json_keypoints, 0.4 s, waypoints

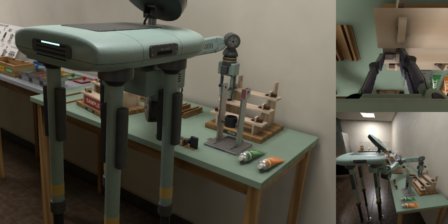R 712 5 151, 0 0 -100, 0 -100 0, 37. Base. Camera -803 -829 594, 75 58 -31, 62 -78 6
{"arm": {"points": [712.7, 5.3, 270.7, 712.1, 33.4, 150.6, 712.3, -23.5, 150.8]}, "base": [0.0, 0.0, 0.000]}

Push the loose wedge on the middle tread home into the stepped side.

{"arm": {"points": [712.2, -0.6, 270.7, 711.7, 19.2, 150.6, 711.9, -21.3, 150.7]}}
